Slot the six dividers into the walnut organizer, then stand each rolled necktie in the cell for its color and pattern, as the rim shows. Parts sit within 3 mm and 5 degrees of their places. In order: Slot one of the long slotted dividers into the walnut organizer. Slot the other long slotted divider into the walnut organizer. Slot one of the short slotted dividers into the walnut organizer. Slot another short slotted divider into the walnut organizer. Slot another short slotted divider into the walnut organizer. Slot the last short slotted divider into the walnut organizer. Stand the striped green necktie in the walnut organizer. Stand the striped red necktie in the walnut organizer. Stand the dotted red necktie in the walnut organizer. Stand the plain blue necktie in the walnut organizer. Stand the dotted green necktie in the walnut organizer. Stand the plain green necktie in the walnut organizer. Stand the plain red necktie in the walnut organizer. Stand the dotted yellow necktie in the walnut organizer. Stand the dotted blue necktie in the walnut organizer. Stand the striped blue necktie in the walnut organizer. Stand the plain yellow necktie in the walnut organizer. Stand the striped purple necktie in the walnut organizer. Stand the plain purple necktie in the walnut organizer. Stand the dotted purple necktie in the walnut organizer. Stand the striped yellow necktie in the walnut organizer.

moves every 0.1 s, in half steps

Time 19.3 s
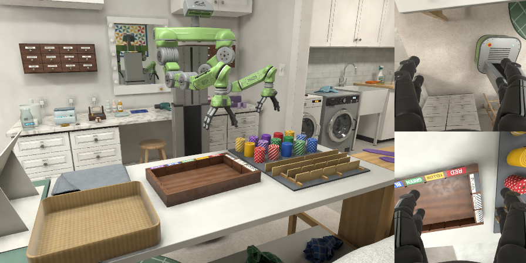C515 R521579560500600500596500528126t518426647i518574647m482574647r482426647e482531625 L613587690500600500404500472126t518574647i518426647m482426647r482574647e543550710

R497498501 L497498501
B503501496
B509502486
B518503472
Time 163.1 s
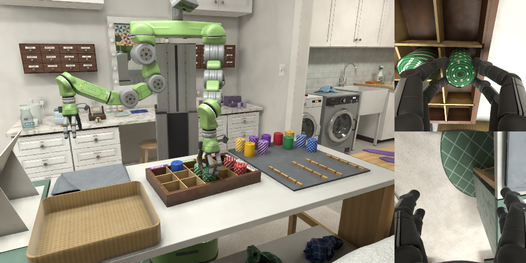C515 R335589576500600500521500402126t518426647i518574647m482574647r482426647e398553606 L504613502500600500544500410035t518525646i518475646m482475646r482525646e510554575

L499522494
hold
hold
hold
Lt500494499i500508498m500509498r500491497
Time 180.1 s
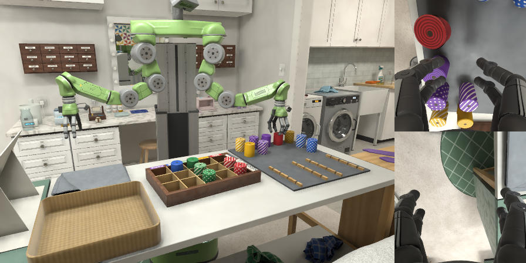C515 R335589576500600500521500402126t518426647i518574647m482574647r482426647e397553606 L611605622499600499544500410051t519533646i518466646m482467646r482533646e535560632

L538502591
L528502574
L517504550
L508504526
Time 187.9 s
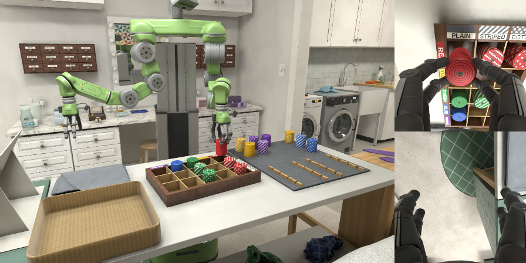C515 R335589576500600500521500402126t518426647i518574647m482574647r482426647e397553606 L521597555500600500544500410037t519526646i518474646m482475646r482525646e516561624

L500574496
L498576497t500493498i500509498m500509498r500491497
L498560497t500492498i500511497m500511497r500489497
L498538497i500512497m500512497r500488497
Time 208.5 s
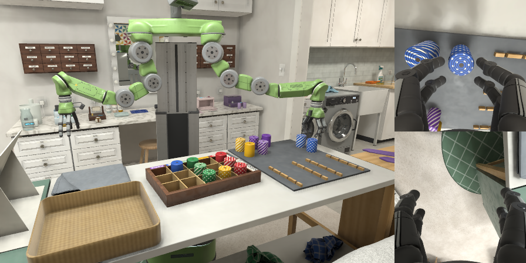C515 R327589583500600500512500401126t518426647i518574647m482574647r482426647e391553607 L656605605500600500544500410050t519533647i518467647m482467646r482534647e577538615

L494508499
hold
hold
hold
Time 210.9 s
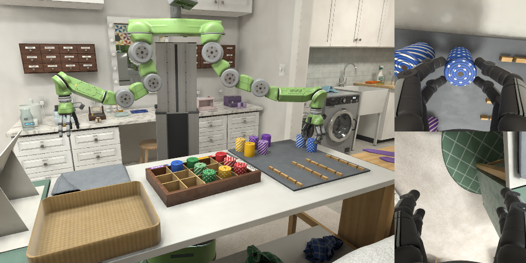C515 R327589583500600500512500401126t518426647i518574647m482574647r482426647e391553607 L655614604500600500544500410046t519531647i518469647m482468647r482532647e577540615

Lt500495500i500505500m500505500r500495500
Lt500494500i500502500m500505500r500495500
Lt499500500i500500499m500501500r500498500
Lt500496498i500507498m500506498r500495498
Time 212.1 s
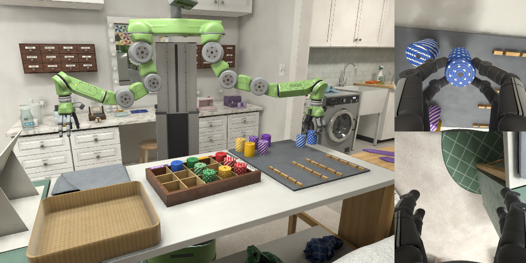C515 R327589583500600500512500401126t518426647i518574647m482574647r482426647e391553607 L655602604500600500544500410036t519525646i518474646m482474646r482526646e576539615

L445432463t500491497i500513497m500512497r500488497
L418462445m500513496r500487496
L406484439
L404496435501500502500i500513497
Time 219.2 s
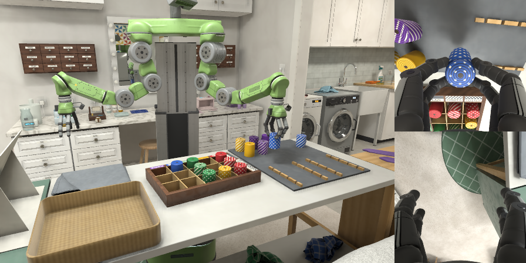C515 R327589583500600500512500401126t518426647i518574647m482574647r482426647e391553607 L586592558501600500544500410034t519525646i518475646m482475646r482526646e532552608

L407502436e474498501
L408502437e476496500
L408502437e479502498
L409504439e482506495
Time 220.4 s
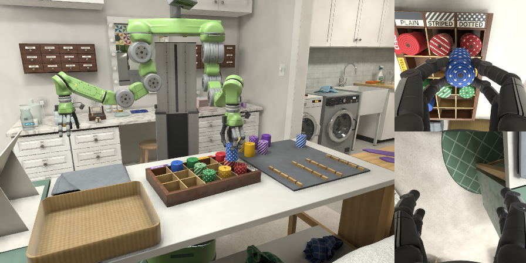C515 R327589583500600500512500401126t518426647i518574647m482574647r482426647e392553607 L528592521501600501544500410033t519525646i518475646m482475646r482526646e517551592

L408504437
L409504436
L409504436
L408504435
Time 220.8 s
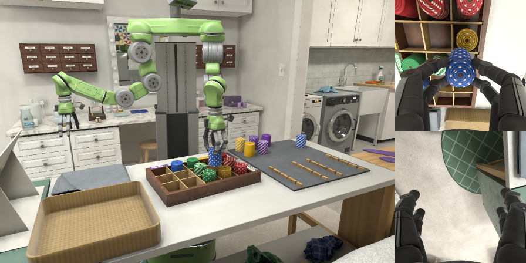C515 R327589583500600500512500401126t518426647i518574647m482574647r482426647e392553607 L511592510501600501544500410033t519525646i518475646m482475646r482526646e511549580

L408504435
L412508437
L416514439
L433522449
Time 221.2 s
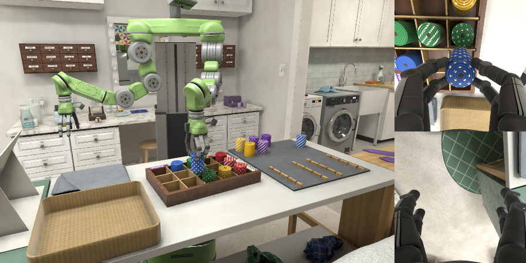C515 R327589583500600500512500401126t518426647i518574647m482574647r482426647e392553607 L490593496501600501544501410033t519525646i518475646m482475646r482526646e502544568

L458526468
L483524483
L495514489
L498508494
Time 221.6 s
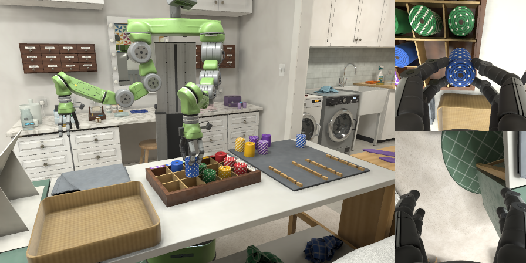C515 R327589583500600500512500401126t518426647i518574647m482574647r482426647e392553607 L487596494500600500544500410033t519525646i518475646m482475646r482526646e500543565

hold
hold
L498532494
L501560494
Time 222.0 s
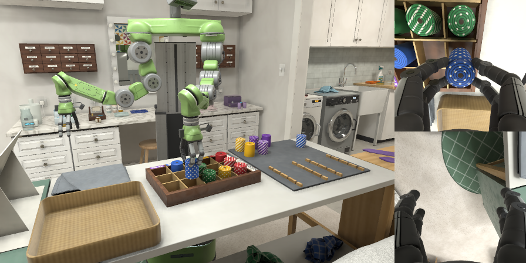C515 R327589583500600500512500401126t518426647i518574647m482574647r482426647e392553607 L487600494500600500544500410033t519525646i518475646m482475646r482526646e500544566

L501578494
L500578493
L498564494
L497542495
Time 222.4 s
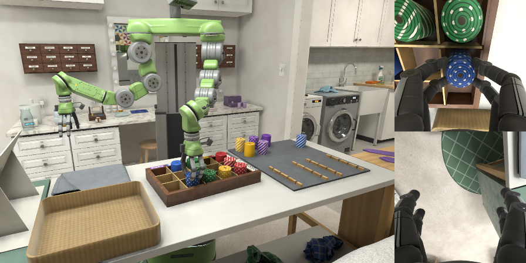C515 R327589583500600500512500401126t518426647i518574647m482574647r482426647e392553607 L487613494500600500544500410033t519525646i518475646m482475646r482526646e500548566

L495520493
hold
L498506494
hold
hold
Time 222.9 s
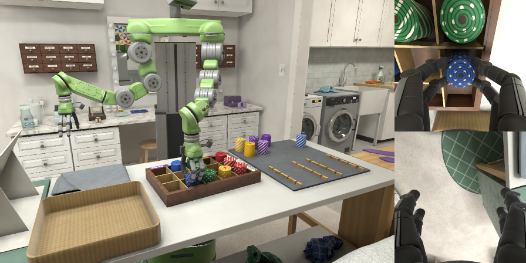C515 R327589583500600500512500401126t518426647i518574647m482574647r482426647e392553607 L487615494500600500544500410033t519525646i518475646m482475646r482526646e500549566

hold
L497508492
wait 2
Lt500494499i500509498m500510498r500490498
Lt500498499i500503499m500503499r500497499
Lt500501500i500499500m500499500r500501500
Lt500501500i500499500m500499500r500501500
Lt500502500i500499500m500499500r500502500
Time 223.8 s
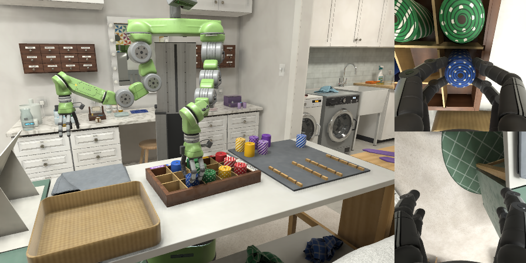C515 R327589583500600500512500401126t518426647i518574647m482574647r482426647e392553607 L487615494500600500544500410038t519527646i518473646m482472646r482528646e500548566

Lt500502500i500498500m500498500r500502500
Lt500505500i500495500m500495500r500505500
Lt500506500i500493500m500494500r500505500
hold
Lt500502501i500497501m500498501
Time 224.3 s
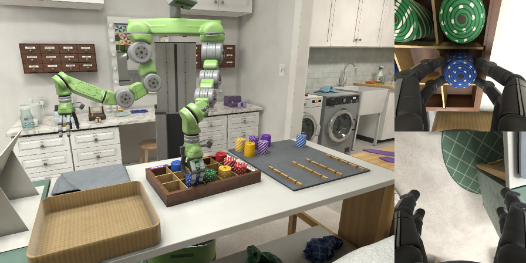C515 R327589583500600500512500401126t518426647i518574647m482574647r482426647e392553607 L487615494500600500544500410048t519532646i518468646m482468646r482532646e500548566

L498500494
L498478494
L506458498
L534458520r500500501
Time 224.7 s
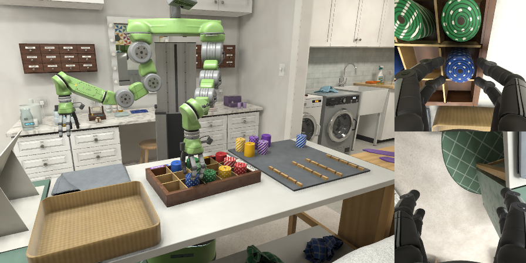C515 R327589583500600500512500401126t518426647i518574647m482574647r482426647e392553607 L488610494500600500544500410051t519533647i518466647m482466647r482533646e500548567

L566472546
L584488561
L589498565
L590504566
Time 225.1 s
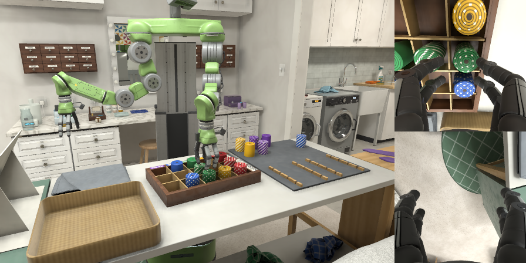C515 R327589583500600500512500401126t518426647i518574647m482574647r482426647e392553607 L504605506500600499544499410051t519533647i518466647m482466647r482534647e508555579

L589506565
L589506565
L590506566
L591506568
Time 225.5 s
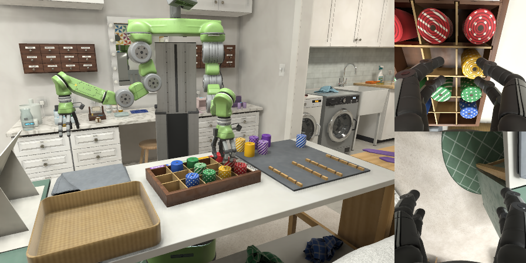C515 R327589583500600500512500401126t518426647i518574647m482574647r482426647e392553607 L523605521500600499544499410051t519533647i518466647m482466647r482534647e515560593

L591506568
L590506566
L588506568
L588506568
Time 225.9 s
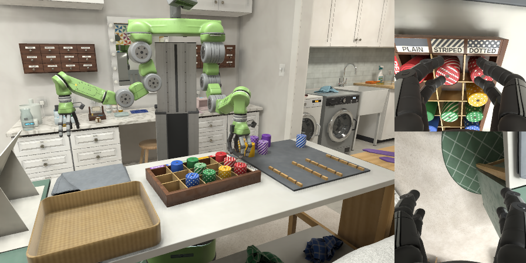C515 R327589583500600500512500401126t518426647i518574647m482574647r482426647e392553607 L542605536499600499544500410051t519533647i518466647m482466647r482534647e519561605

L590504569
L590504569
L590504569
L588504570
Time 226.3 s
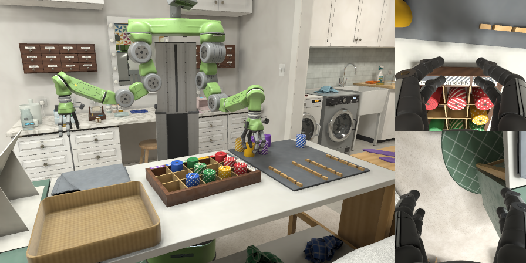C515 R327589583500600500512500401126t518426647i518574647m482574647r482426647e392553607 L561605551499600499544500410051t519533647i518466647m482466647r482534647e521561612

L588504570
L588504570
L588504570
L588504570
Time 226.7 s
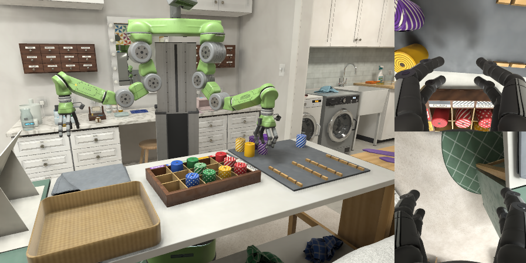C515 R327589583500600500512500401126t518426647i518574647m482574647r482426647e391553607 L580605566499600499544500410051t519533647i518466647m482466647r482534647e524560616

L586504572
L586504572
L586502572
L586502572
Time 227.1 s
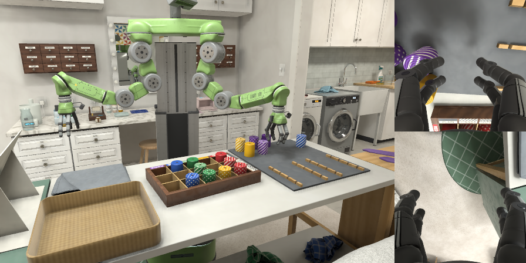C515 R327589583500600500512500401126t518426647i518574647m482574647r482426647e391553607 L598605582499600499544500410051t519533647i518466647m482466647r482534647e531558616

L586502572
L585502573
L585500573
L585500573
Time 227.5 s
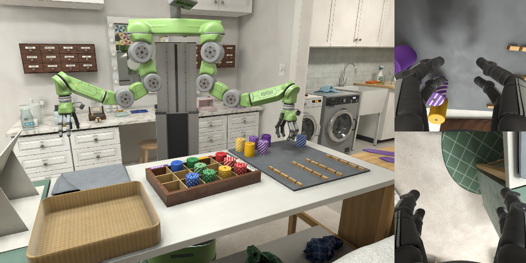C515 R327589583500600500512500401126t518426647i518574647m482574647r482426647e391553607 L614605596499600499544500410051t519533647i518466647m482466647r482534647e542555617

L585500573
L585500573
L583500574
L581500571
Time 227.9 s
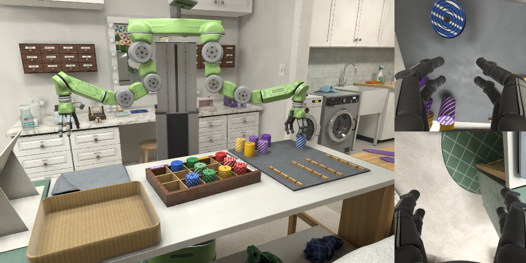C515 R327589583500600500512500401126t518426647i518574647m482574647r482426647e391553607 L635605614499600500544500410051t519533647i518466647m482466647r482534647e557550621

L572500565
L552502547
L531504527
L512502511
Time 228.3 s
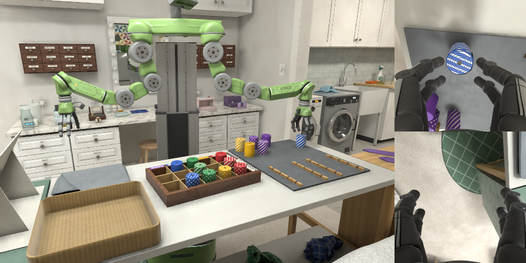C515 R327589583500600500512500401126t518426647i518574647m482574647r482426647e391553607 L647606624499600500544500410051t519533647i518466647m482466647r482534647e568545624

hold
hold
hold
L495520496
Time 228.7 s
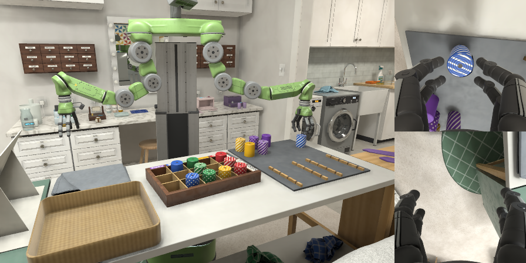C515 R327589583500600500512500401126t518426647i518574647m482574647r482426647e391553607 L648606625500600500544500410051t519533647i518466647m482466647r482534647e568545625

L495540496
L493542497
L495528496
L495514496
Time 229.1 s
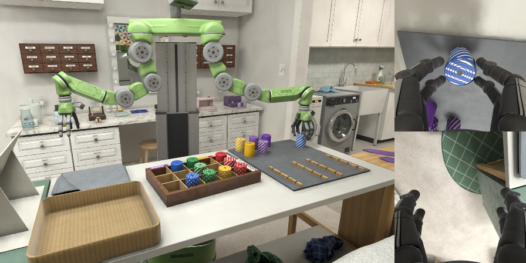C515 R327589583500600500512500401126t518426647i518574647m482574647r482426647e391553607 L648613625500600500544500410051t519533647i518466647m482466647r482534647e568547624

hold
L494500499
hold
Lt500497500i500503500m500504500r500497500
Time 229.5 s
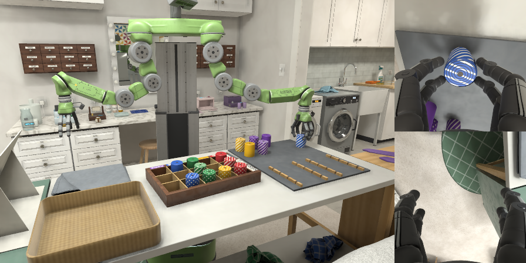C515 R327589583500600500512500401126t518426647i518574647m482574647r482426647e391553607 L648614625500600500544500410051t519533647i518466647m482466647r482534647e568548624

Lt500495500i500505500m500506500r500494500
Lt500494500i500505500
Lt500494500i500506500m500506500r500494500
Lt500494500i500506500m500506500r500494500
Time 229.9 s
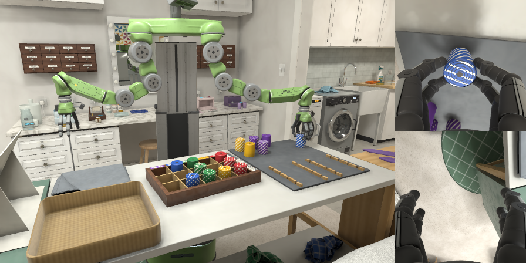C515 R327589583500600500512500401126t518426647i518574647m482574647r482426647e391553607 L648614625500600500544500410042t519528647i518470647m482472647r482528647e568548624

Lt500500499i500501500m500501500r500494500
Lt500496498i500505498m500506498r500495498
Lt500492498i500511497m500511497r500490497
L496496498t500491498i500512497m500512496
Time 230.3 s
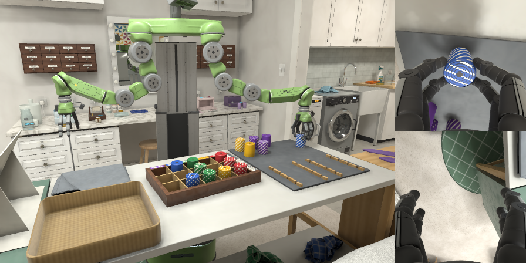C515 R327589583500600500512500401126t518426647i518574647m482574647r482426647e391553607 L648614625500600500544500410040t519527646i518471647m482473647r482526647e568548624

L496474498
L495446496
L490418492
L480406482r500490497
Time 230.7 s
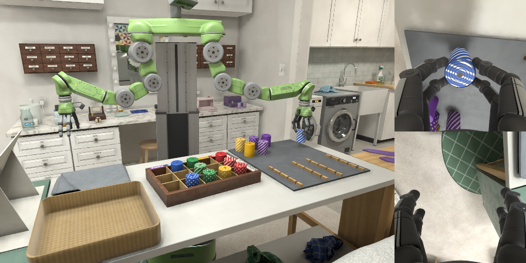C515 R327589583500600500512500401126t518426647i518574647m482574647r482426647e391553607 L647604625501600500544500410037t519526647i518473646m482475646r482525647e567545624

L457424459t500491497i500511497m500511497r500488496
L433454435t500490497i500513496m500513497r500487496
L419482422i500514496r500487496
L414496418m500514496
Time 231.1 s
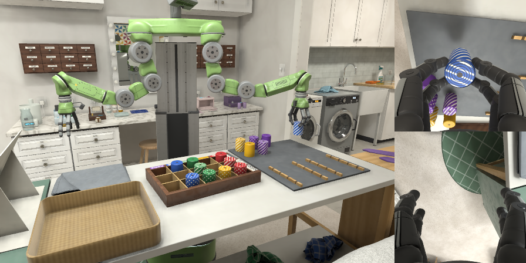C515 R327589583500600500512500401126t518426647i518574647m482574647r482426647e391553607 L636592614501600500544499410036t519525646i518474646m482475646r482524646e558545620

L412502420
L411504421
L411504421
L409504422
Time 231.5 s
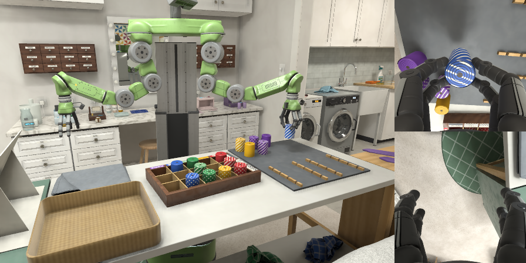C515 R327589583500600500512500401126t518426647i518574647m482574647r482426647e391553607 L620592600501600500544500410035t519525646i518474646m482475646r482524646e544549616

L410504424
L409504425
L409504425
L407504426
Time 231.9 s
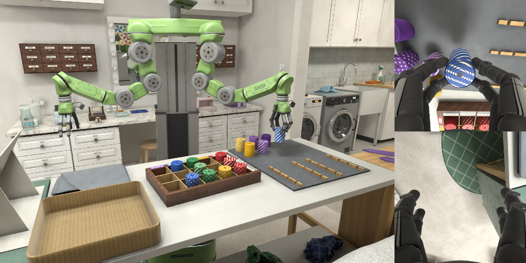C515 R327589583500600500512500401126t518426647i518574647m482574647r482426647e391553607 L600592582501600500544500410035t519525646i518474646m482476646r482524646e532551615

L405504427
L405504427e467500506
L405504430
L404504433
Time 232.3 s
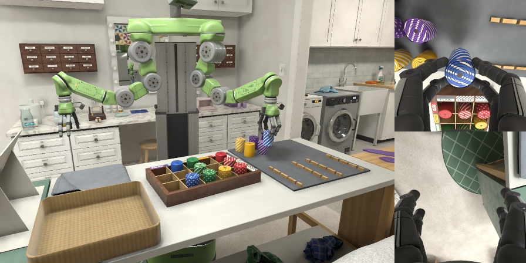C515 R327589583500600500512500401126t518426647i518574647m482574647r482426647e392553607 L583592570501600500544500410035t519525646i518474646m482476646r482524646e524552615

L404504433
L404504433
L404504435
L403502434
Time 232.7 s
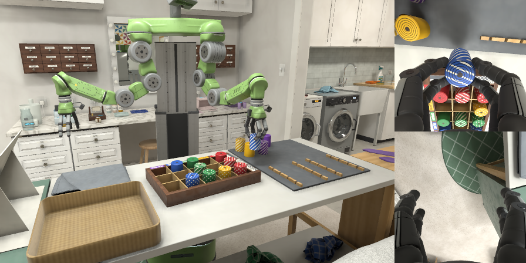C515 R327589583500600500512500401126t518426647i518574647m482574647r482426647e392553607 L563592556501600500544500410035t519525646i518474646m482476646r482524646e520554614

L402504436
L401504438
L401504438
L402502439
